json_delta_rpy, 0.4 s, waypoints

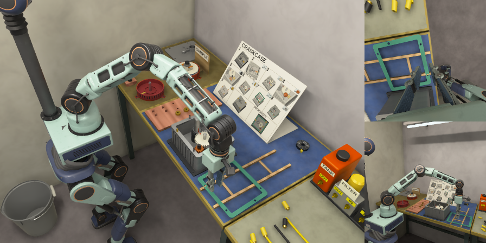R 324 -527 95, -1 -1 -100, -100 -9 1, 28. Base. Camera -132 -1036 1061, 38 61 -70, 85 -53 0

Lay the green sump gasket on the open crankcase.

{"arm": {"position": {"x": 2.2, "y": -2.9, "z": -64.1}, "rotation": {"roll": 0.5, "pitch": -0.1, "yaw": -3.1}}}
